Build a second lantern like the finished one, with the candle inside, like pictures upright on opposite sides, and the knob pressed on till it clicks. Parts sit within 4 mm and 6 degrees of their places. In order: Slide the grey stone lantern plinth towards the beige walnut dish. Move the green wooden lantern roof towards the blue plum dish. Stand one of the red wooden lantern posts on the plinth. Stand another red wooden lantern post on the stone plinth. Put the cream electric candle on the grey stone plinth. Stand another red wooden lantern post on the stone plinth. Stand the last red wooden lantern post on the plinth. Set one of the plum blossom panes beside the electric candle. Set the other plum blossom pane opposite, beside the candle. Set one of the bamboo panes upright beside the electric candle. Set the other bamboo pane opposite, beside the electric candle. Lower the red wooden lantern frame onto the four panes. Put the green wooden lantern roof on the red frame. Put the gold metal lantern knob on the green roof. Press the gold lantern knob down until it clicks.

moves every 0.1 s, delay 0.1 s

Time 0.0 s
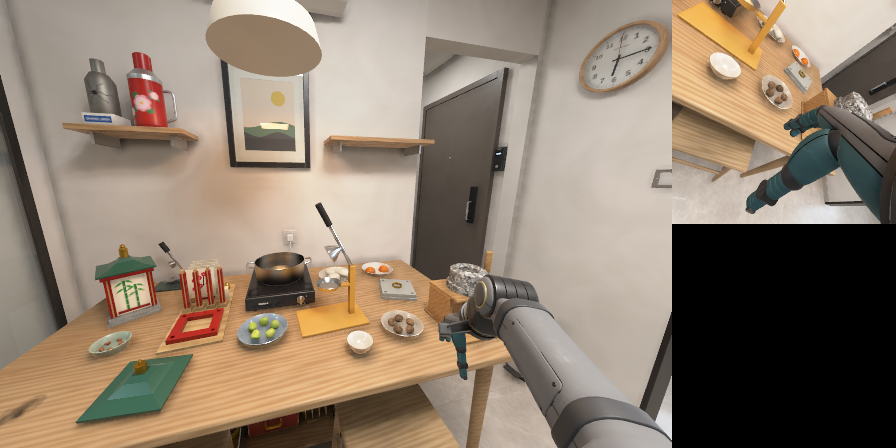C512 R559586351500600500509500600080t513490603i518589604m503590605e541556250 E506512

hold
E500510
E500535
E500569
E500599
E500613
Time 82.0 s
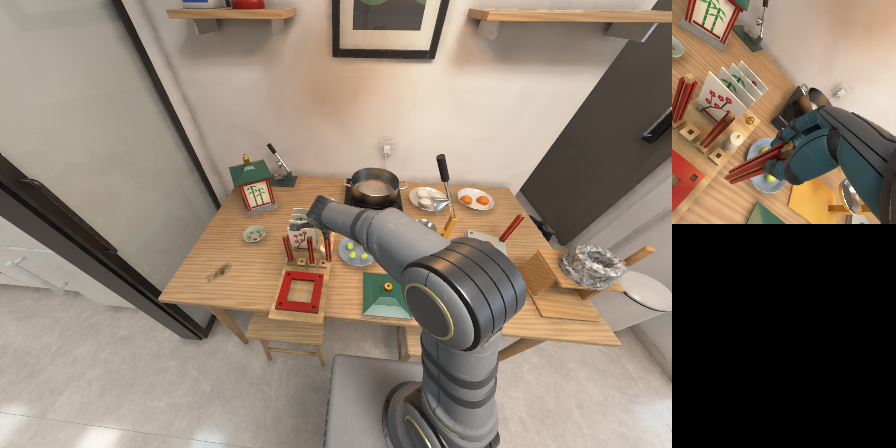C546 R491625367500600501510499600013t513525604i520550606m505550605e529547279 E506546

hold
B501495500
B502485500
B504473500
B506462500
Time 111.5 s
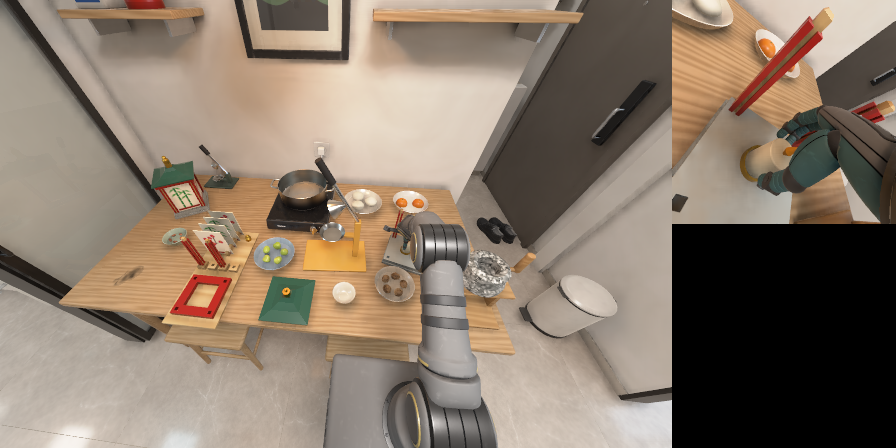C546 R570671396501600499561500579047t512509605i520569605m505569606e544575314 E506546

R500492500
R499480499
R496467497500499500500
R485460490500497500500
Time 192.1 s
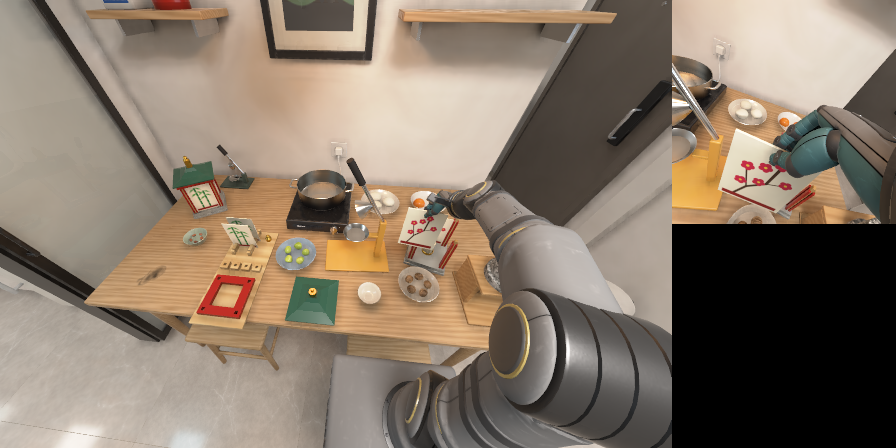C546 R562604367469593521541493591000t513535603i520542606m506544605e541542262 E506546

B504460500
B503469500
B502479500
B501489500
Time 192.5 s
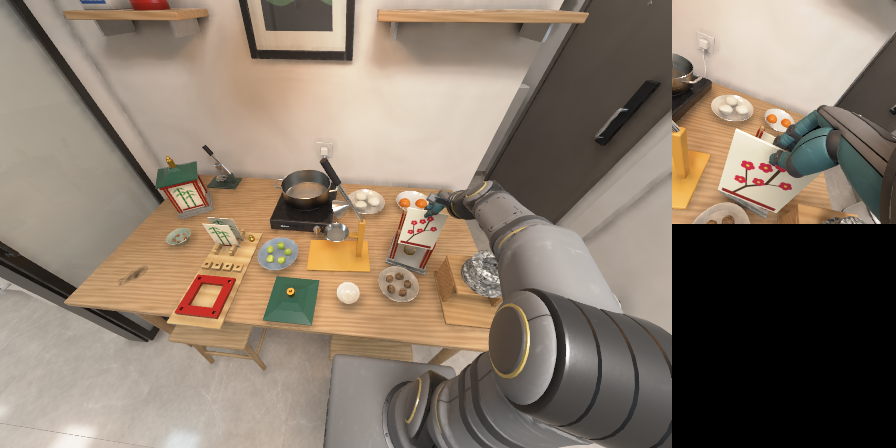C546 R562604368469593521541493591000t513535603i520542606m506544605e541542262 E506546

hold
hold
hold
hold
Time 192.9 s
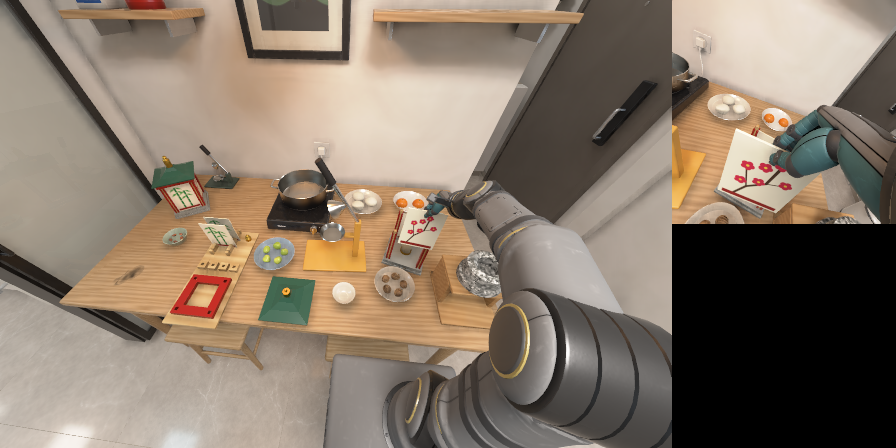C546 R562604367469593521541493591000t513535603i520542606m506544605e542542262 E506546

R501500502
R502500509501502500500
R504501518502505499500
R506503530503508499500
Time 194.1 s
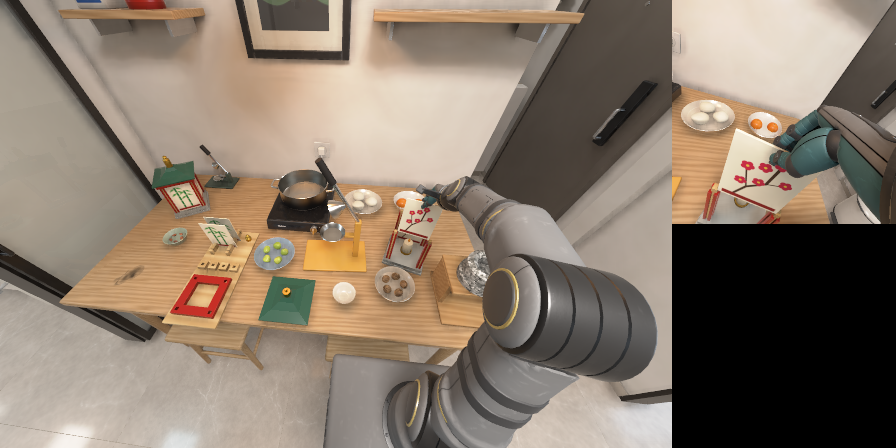C546 R565607381474592529551488585000t513535603i520542606m506544605e546544273 E506546

R502505503502501499500
R502508503
R502509502
R501507501
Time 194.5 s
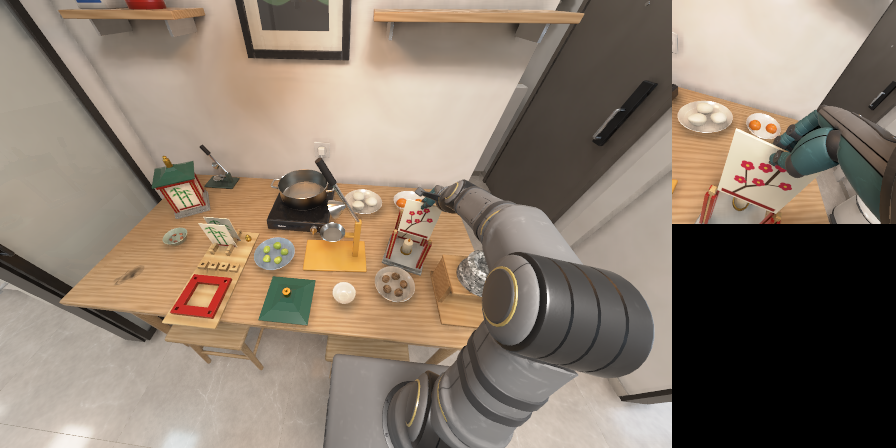C546 R565609382475592531552486584000t513535603i520542606m506544605e546544273 E506546

hold
hold
hold
R500502500499499500500
R500505500
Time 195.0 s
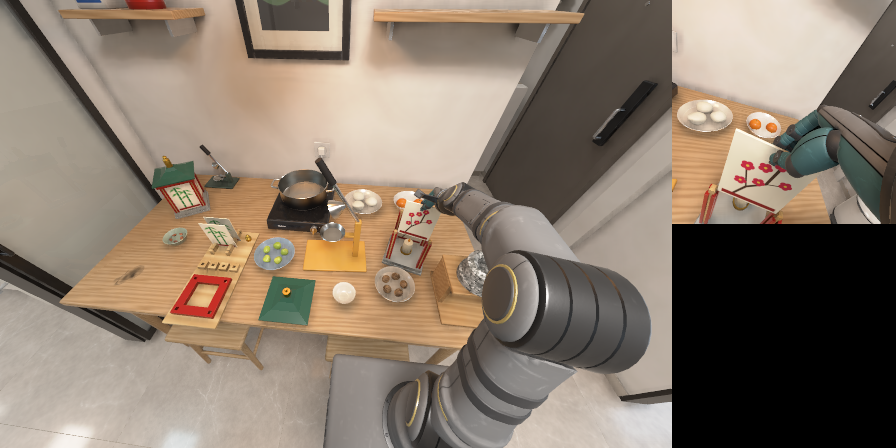C546 R565611382475592531552486584000t513535603i520542606m506544605e546545274 E506546

R500507500
R500508500
hold
hold
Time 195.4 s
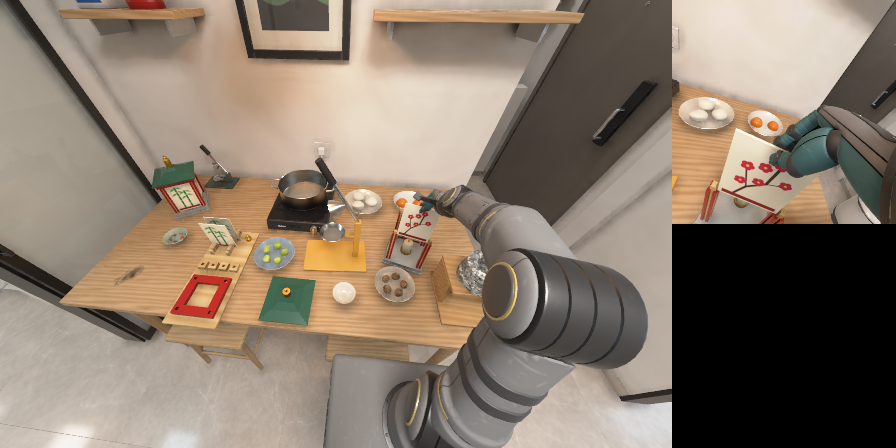C546 R565613382475592530551487585000t513535603i520542606m506544605e547545275 E506546

hold
R501500500
hold
R501501500
R501507500500500501500
R501515500
R501526501
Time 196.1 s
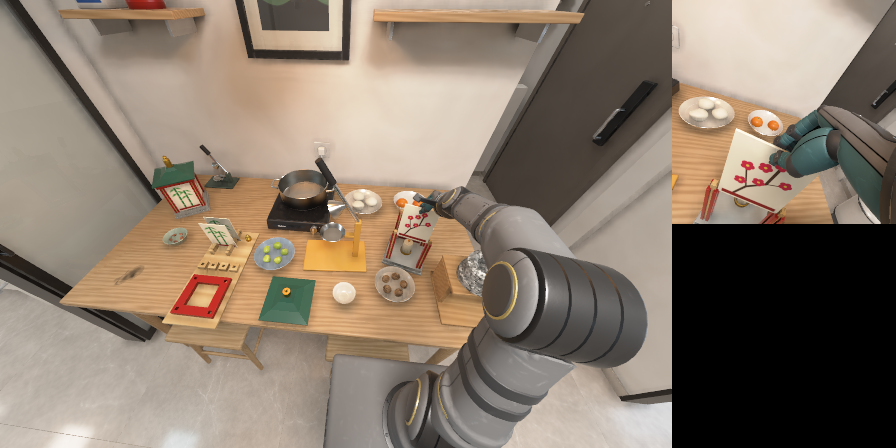C546 R565614382475592530551487585000t513535603i520542606m506544605e547545275 E506546

R500535501
R500542501
R501546500
R501547500
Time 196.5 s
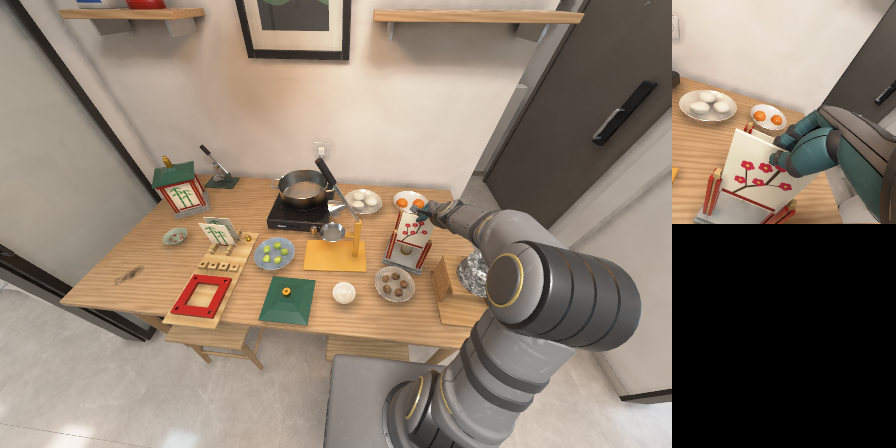C546 R565625382474592529551487585000t513535603i520542606m506544605e552547279 E506546

R501546500
R500542500
R500537500
R500528500
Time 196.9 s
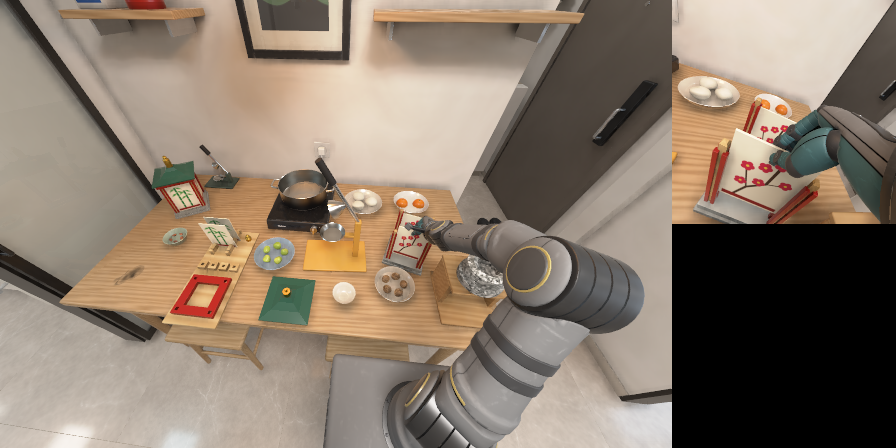C546 R565642382474592529551487585000t513535603i520542606m506544605e563553285 E506546

R500519500t509539472i492476485m497477482
R500510500
hold
hold
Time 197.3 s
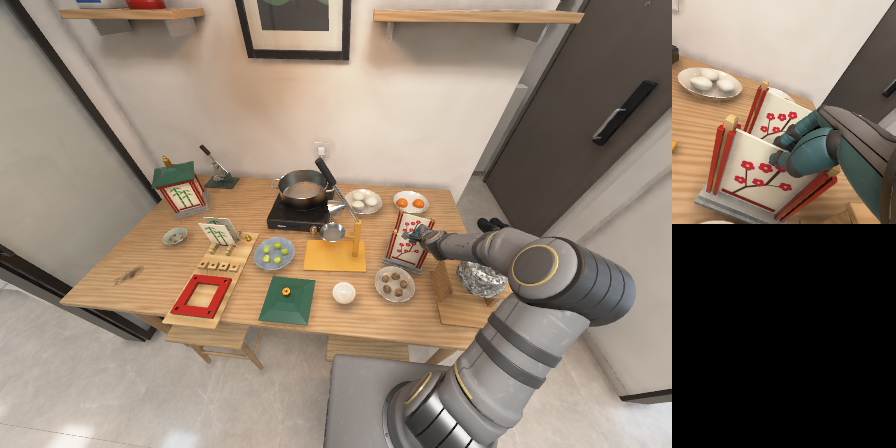C546 R565650382474592530551487585000t513534603i520542606m506544605e569557288 E506546

hold
Rt504522489i496487494m498487492
Rt499500500i500499500m500499500
Rt500499500i500501500m500501500
Rt500499500i500501500m500502500
R500500501t500499499i500504500m500502499
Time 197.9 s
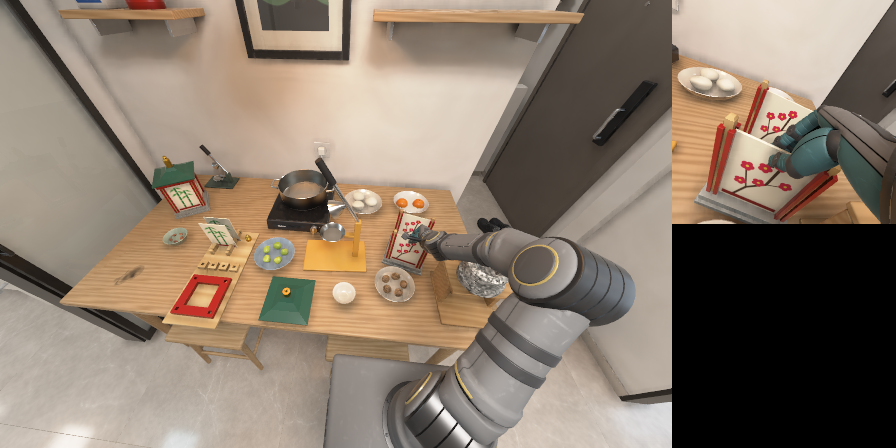C546 R565650382474592530551487585000t512532604i521544606m506545606e569557288 E506546

Rt500499500i500504500m499503500
Rt501493500i500512500m499508500
Rt501486500i501519497m500513500
Rt500482500i500521498m500516500
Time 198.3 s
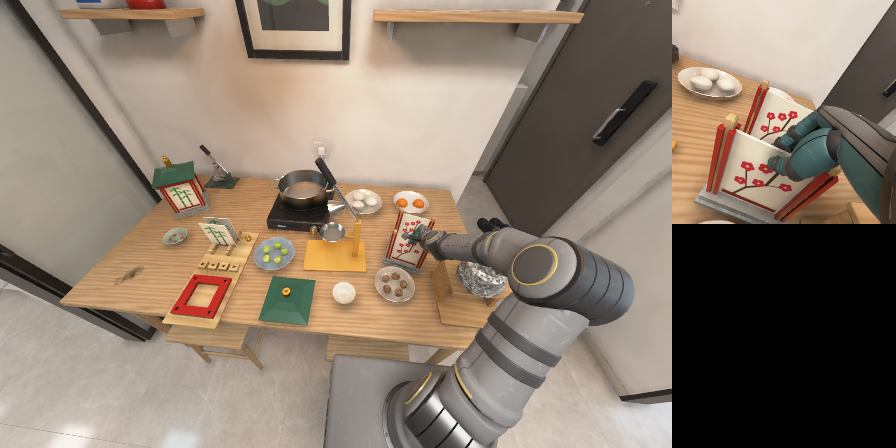C546 R565650382474592530551487585006t512529604i520546607m505549605e569557288 E506546

Rt500488500i500515499m500513500
Ri500507501
Ri500501501
hold
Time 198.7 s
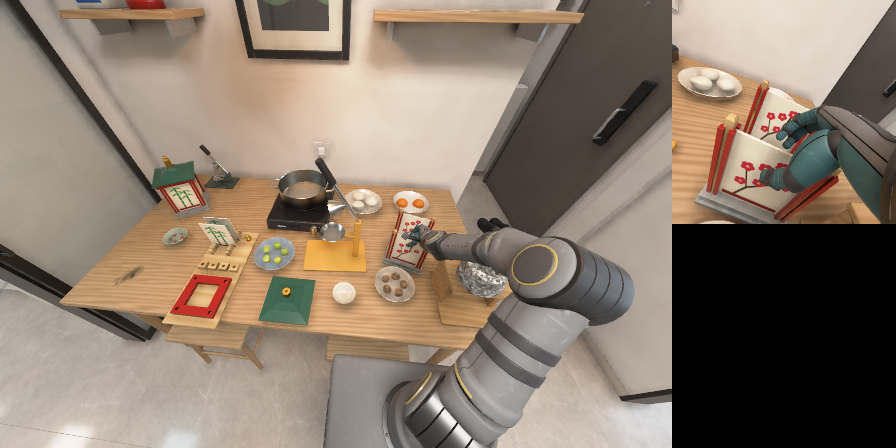C546 R565650382474592530551487585039t513513604i520566605m505565605e569557288 E506546

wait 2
R500499500
R500497500
R500496500
R500488499
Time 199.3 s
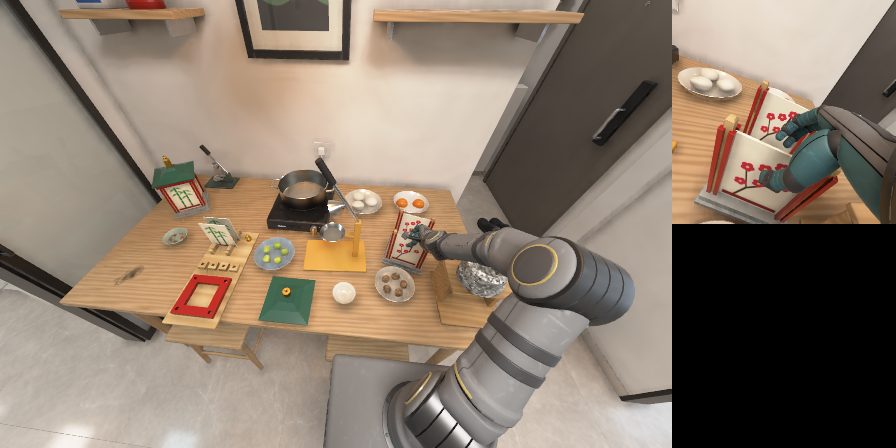C546 R565649382474592530551487585040t513513604i520566606m505566605e568557288 E506546

R499476498499500500500
R494464493498498499500
R484459483497496497500
R473464474496493495500
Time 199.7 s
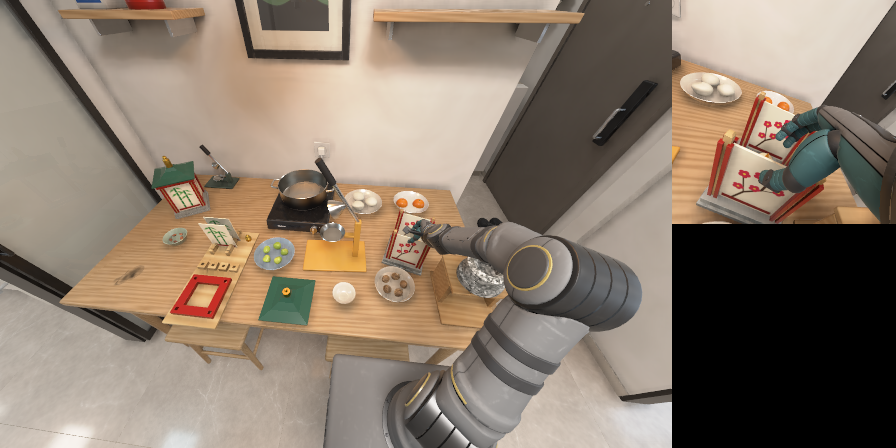C546 R564641381474592528550488586040t513513604i520566606m505566605e563553285 E506546

R464471470494492494500
R458479471493491494500
R454486477494490494500
R454493481494490494500
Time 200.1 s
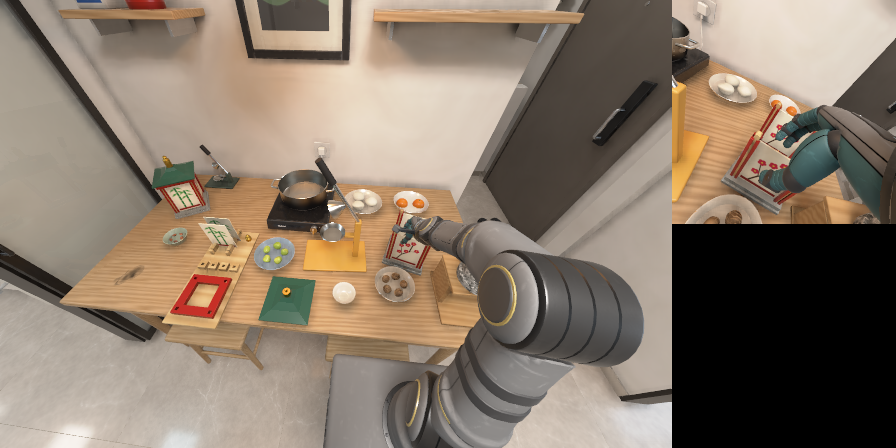C546 R552631371479596520541490591040t513513604i520566606m505566605e546545275 E506546

R451499486494490493500
R445503488493490491500
R438506490493489490500
R435508490494488490500
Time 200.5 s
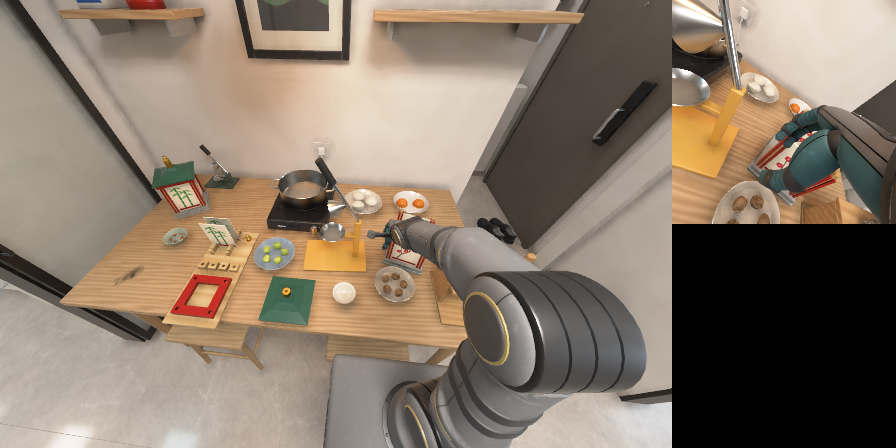C546 R534631365486598510528494596040t513513604i520566606m505566605e539543269 E506546

R437508491494488491500
R442507491495489491500
R454506493496491493500
R467504495498493495500
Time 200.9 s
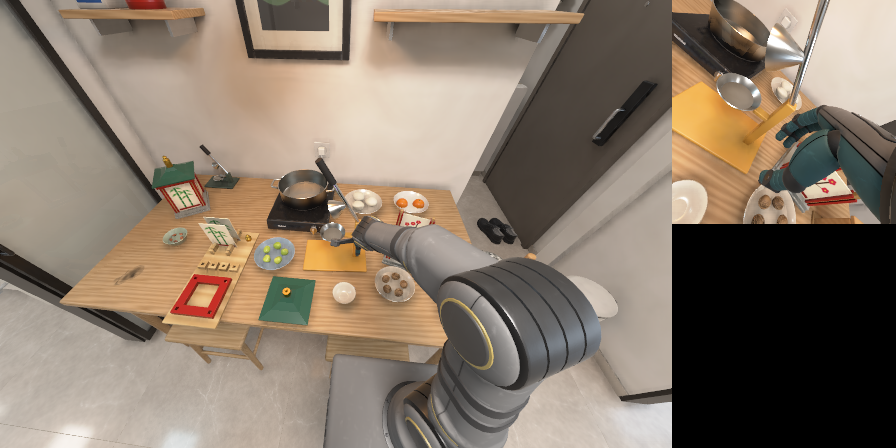C546 R513633361497600502514498599040t513513604i520566606m505566605e535544271 E506546

R482502497
R492501498499498499500
hold
hold
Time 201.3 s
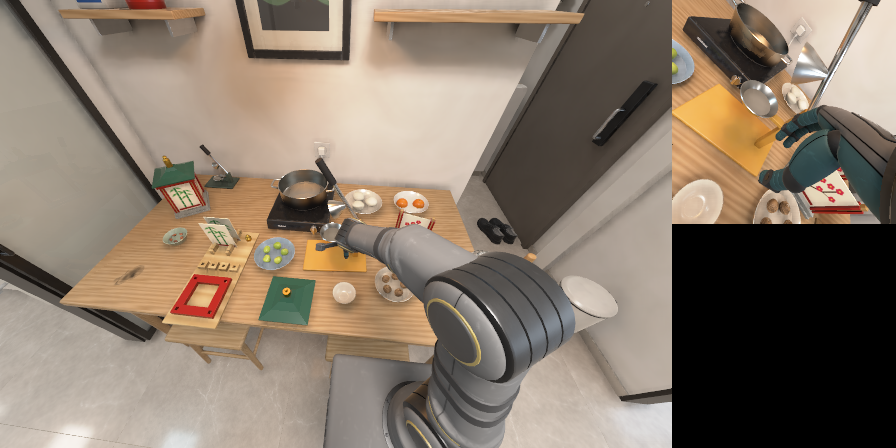C546 R506634360500600501510499600040t513513604i520566606m505566605e532544273 E506546

hold
hold
B500505500
B499513500
B498523500
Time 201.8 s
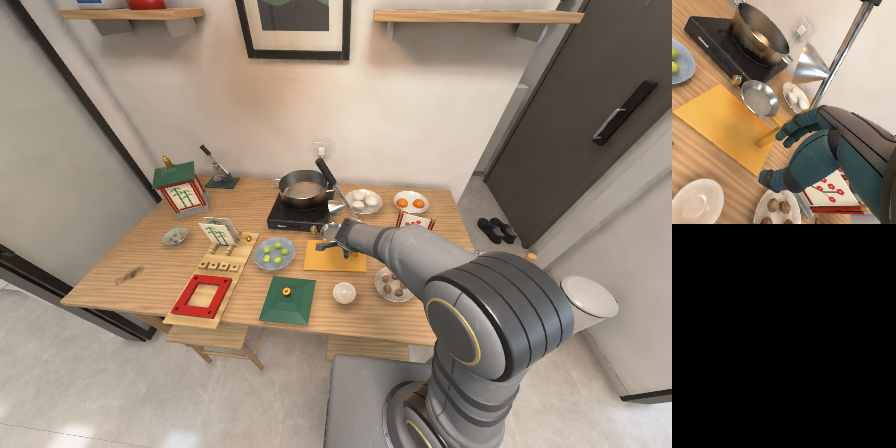C546 R506634360500600500510500600040t513513604i520566606m505566605e532545273 E506546

R498500501 B496532500
B496541500
B495550500
B495557500
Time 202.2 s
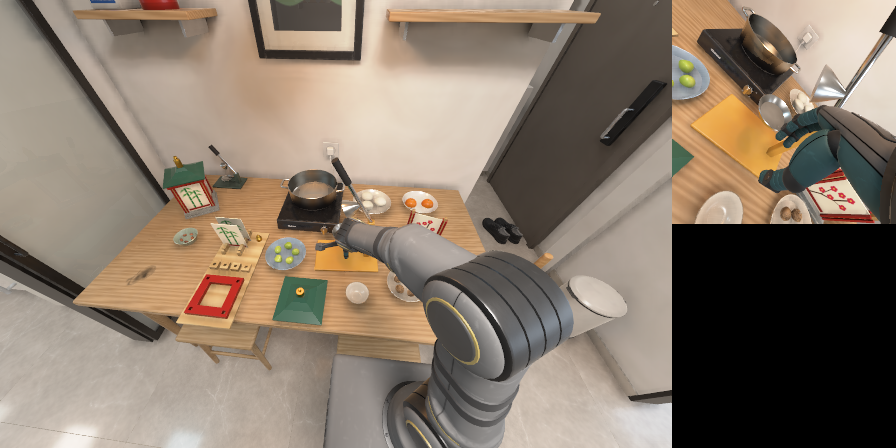C546 R506634360500600500509500600040t513513604i520566606m505566605e534545273 E506546

B494563501
B493568501
B493572500
B492575500
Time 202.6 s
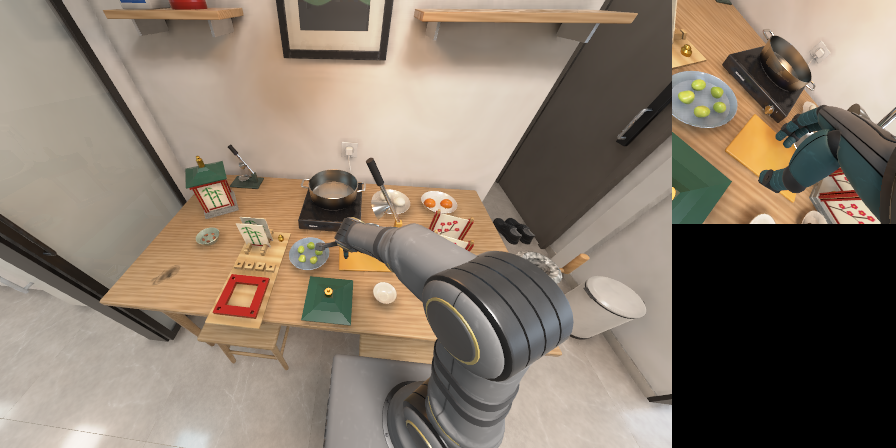C546 R506634360500600500509500600040t513513604i520566606m505566605e535545273 E506546

B493576500
B492576501
B493575500
B493572500
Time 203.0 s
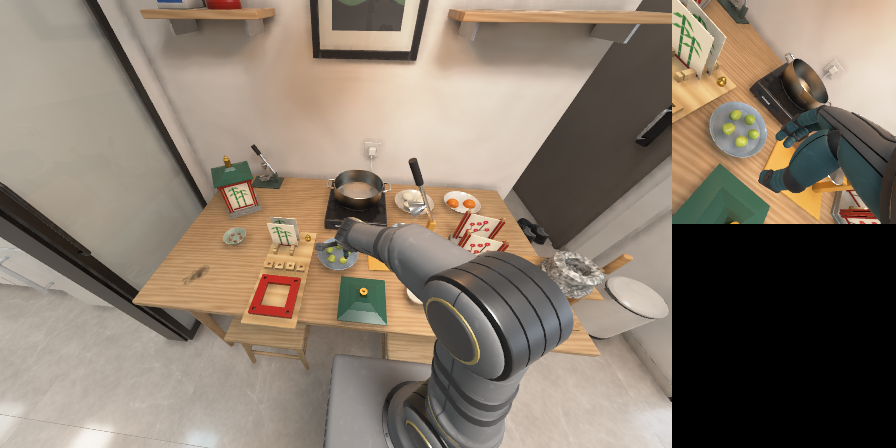C546 R506634360500600500510500600040t513513604i520566606m505566605e536545273 E506546

B494568500
B494563501
B494557500
B495550500
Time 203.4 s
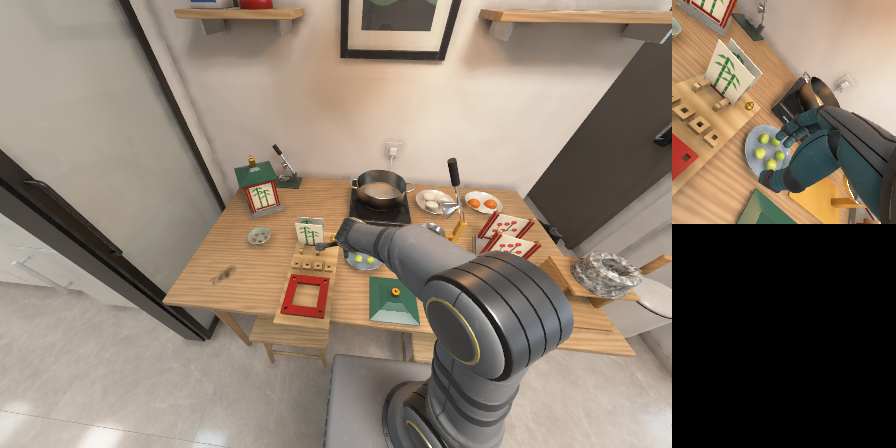C546 R506634360500600500510500600040t513513604i520566606m505566605e535545273 E506546

B496541500
B497532501
B498523500
B499513500
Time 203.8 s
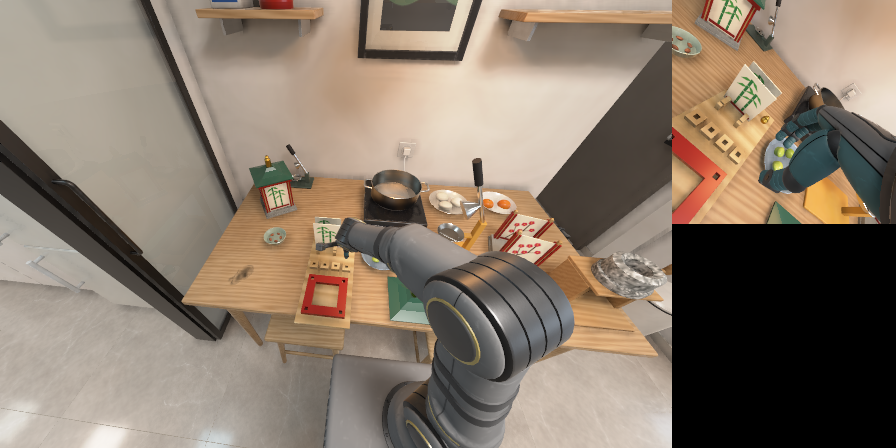C546 R506634360500600500510500600040t513513604i520566606m505566605e534544273 E506546

hold
hold
hold
hold
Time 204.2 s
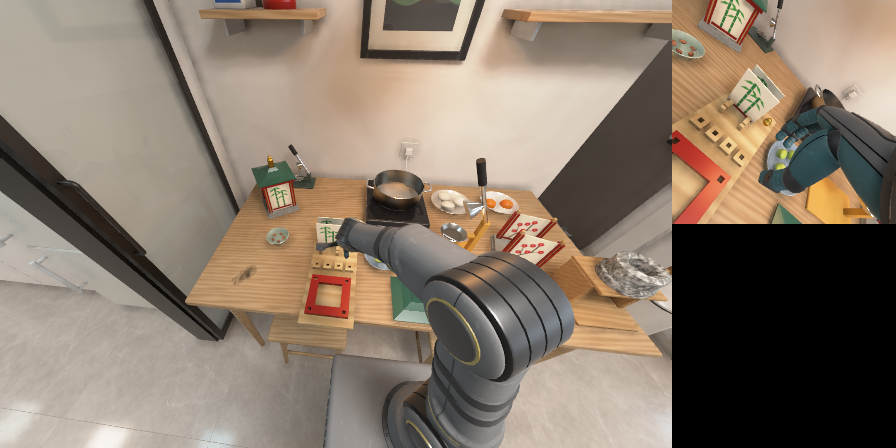C546 R506634360500600500510500600040t513513604i520566606m505566605e532545273 E506546

hold
hold
hold
R499501507500500501500t500505500i500494500m500495500
R497503516500500503500t500510500m500490500
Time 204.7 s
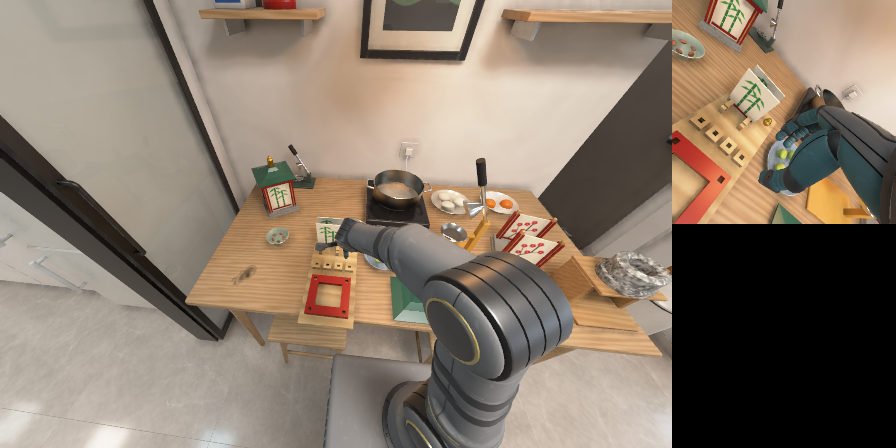C546 R506634360500600500510500600040t513513604i520565606m505566605e532545273 E506546

R493506532501500506500t500505500i500494500m500495500
R490508546501500509500t500504500i500494500m500495500
R488510556501500511500t500503500m500497500
R487511560501500512500
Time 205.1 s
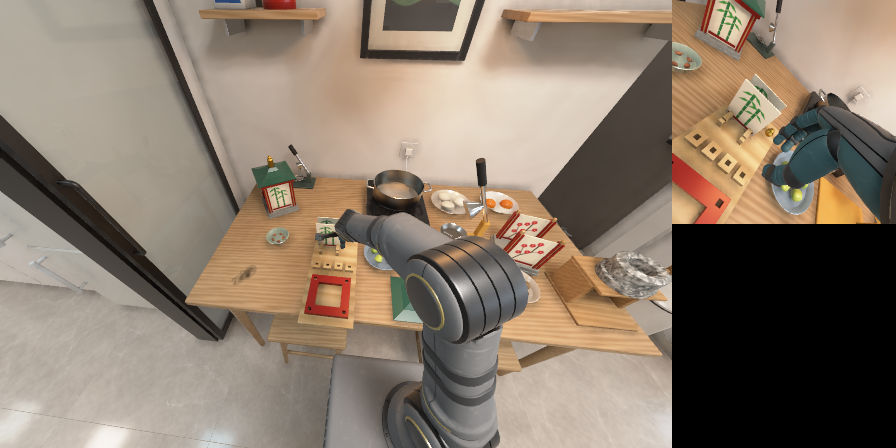C546 R503637371493600501509500600025t513520604i520557606m505558605e529547280 E506546

R487511561502500512500i500497499m500498499
R487511562502500512500t501513497i499493498m500493498
R487511561502501512500t500502500i500499500m500499500
R487511560502501512500t499499501i500502501m500501501
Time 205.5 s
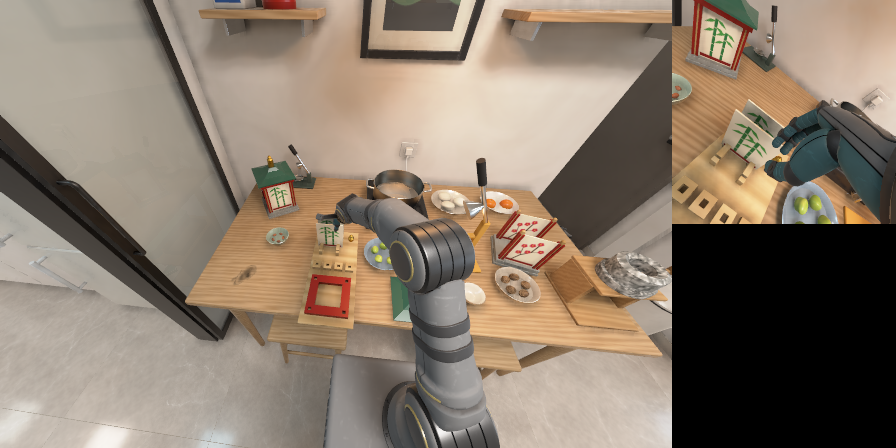C546 R497641392479598501509501600012t513527603i520552604m505553604e530557298 E506546

R488511553502500511500i500504501
R491511544502500509500
R495512529501500506500t500499500m500501500
R497512515
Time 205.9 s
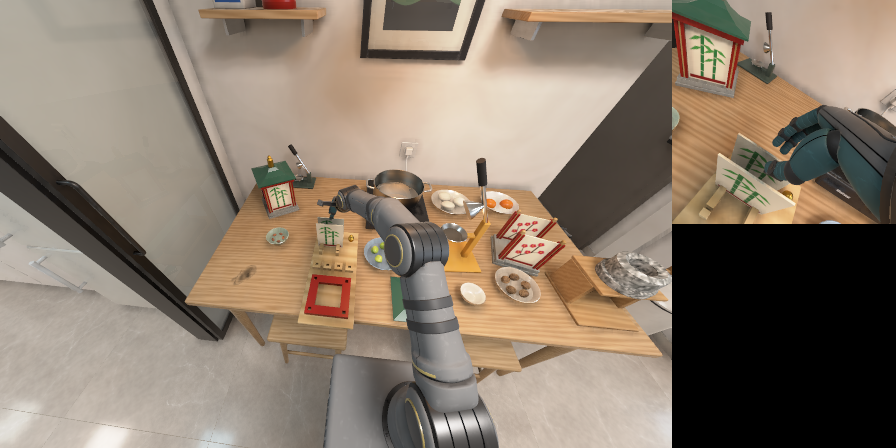C546 R493645410468595503510501600019t512524605i520555606m505555605e532572312 E506546

R499508505501500502500
R500503501
hold
hold
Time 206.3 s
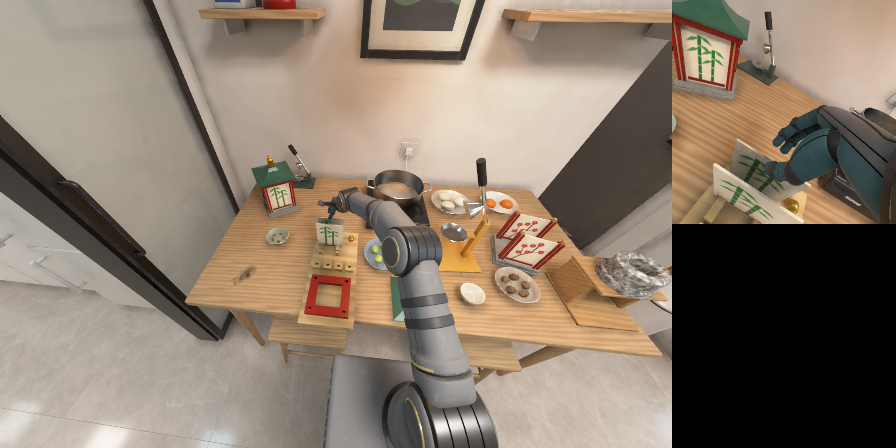C546 R492648413466594503510500600019t513523605i520555606m505556605e532578315 E506546

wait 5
R501507499
R502515500
R502520500
R502518500
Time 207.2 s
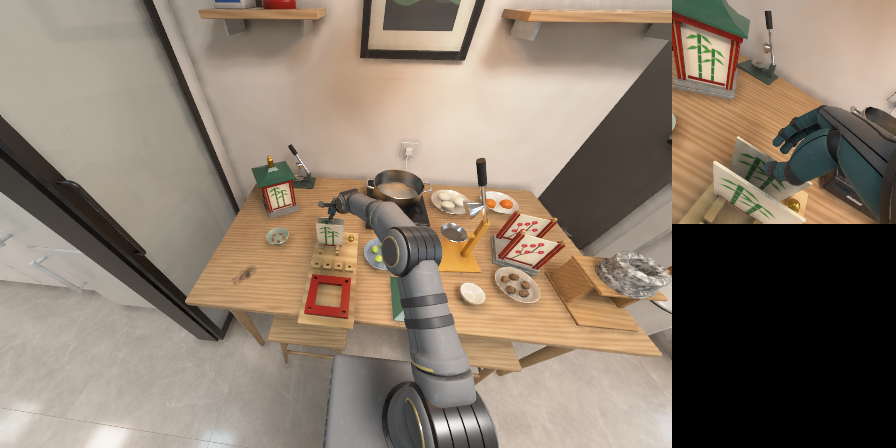C546 R492650413466594504510500600019t513523605i520555606m505556605e532578315 E506546

R501512499
hold
R501501500
hold
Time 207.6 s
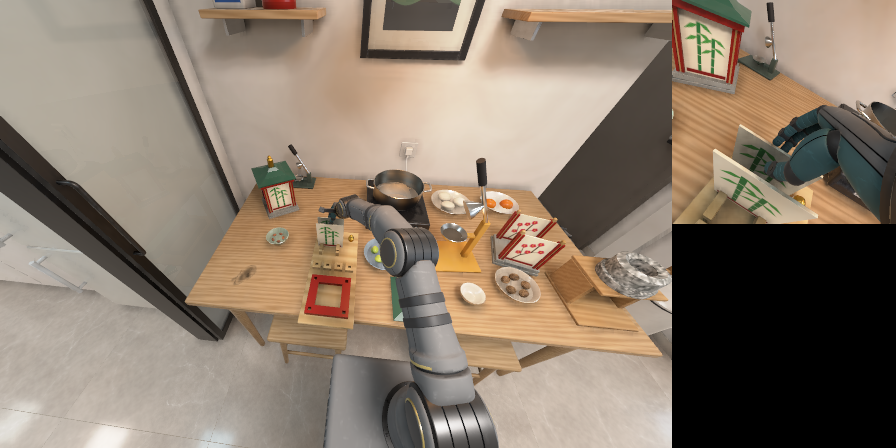C546 R492655413466594504510500600019t513523605i520555606m505556605e532581316 E506546

hold
Rt500503500i500496500m500497500
Rt500505500i500494500m500495500
Rt500505500i500494500m500495500
Rt500505500i500494500m500495500
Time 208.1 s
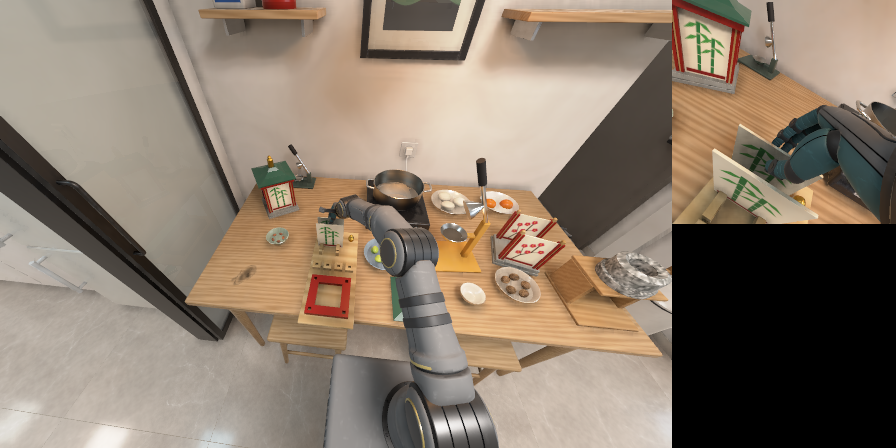C546 R492655413466594503510500600013t513526605i520551606m505552605e532581316 E506546

Rt500505500i500494500m500495500
Rt500505500i500494500m500495500
Rt500505500i500494499m500495500
Rt500505500i500498499m500494500
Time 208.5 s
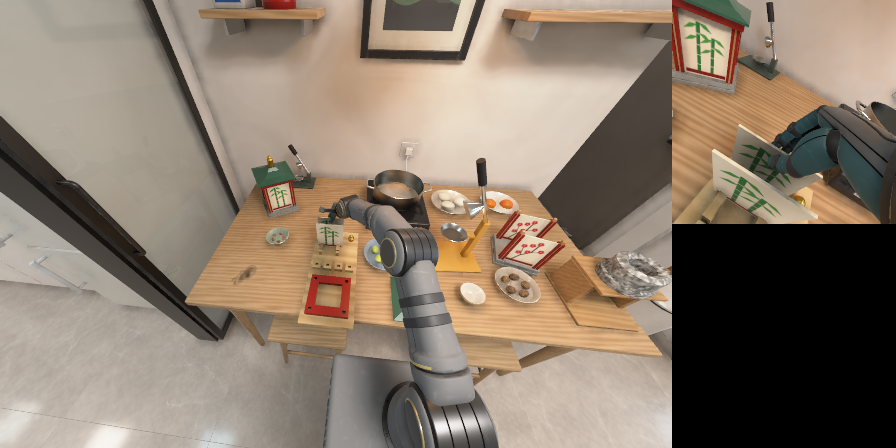C546 R492655413466594504510500600002t513532605i520546606m506547606e532581316 E506546

R500499499t501508497i499493498m500496498
R500495499t503525487i496485494m499488493
R500490499t506538473i493477488m498481486
R500482499500500500500t507541469i491476486m496479485
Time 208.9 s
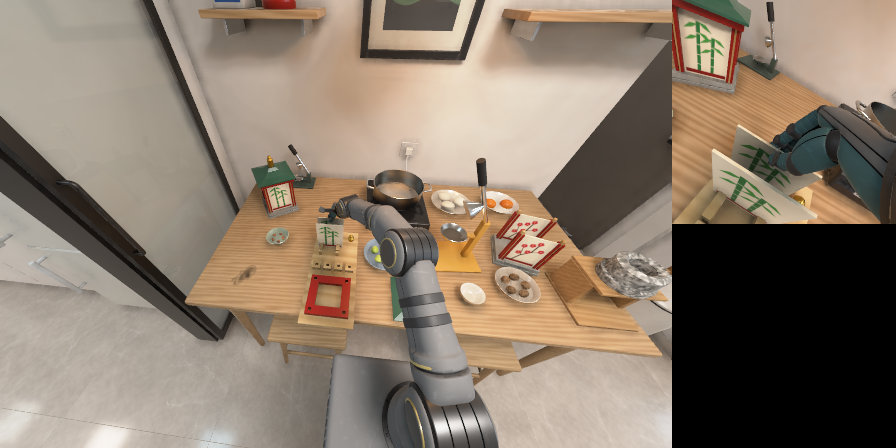C546 R492654413466594503510500600000t513534604i523544606m508544605e532581316 E506546

R501478499t507542469i490476486
R501479500m497479486
R501485500i492475486
R501491500
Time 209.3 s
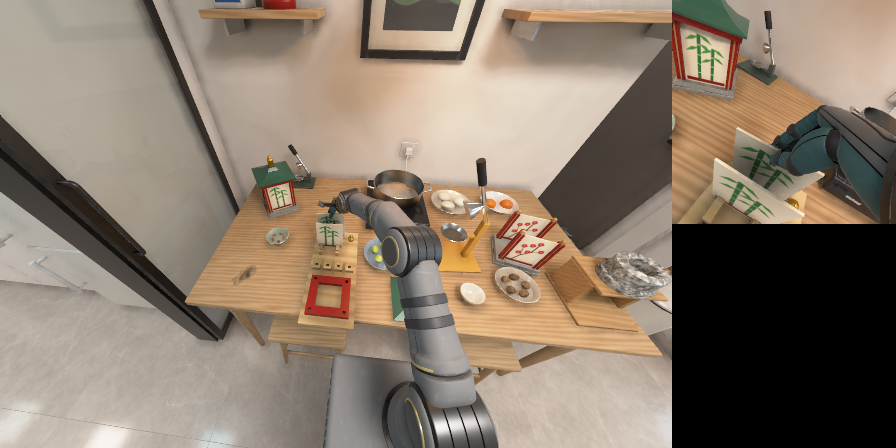C546 R492647413466594504510500599000t512535604i520543606m506544605e532578315 E506546

hold
hold
Rm497477484
hold
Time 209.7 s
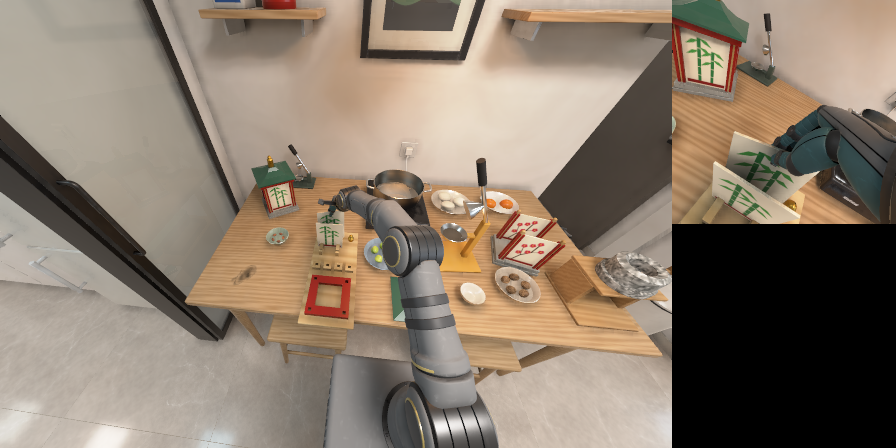C546 R492646413466594503510500600000t511535604i520543606m506545606e532577315 E506546

R502498500
R506492499500501500500
R511483498500503500500
R520467496500505500500
R528454495500507500500
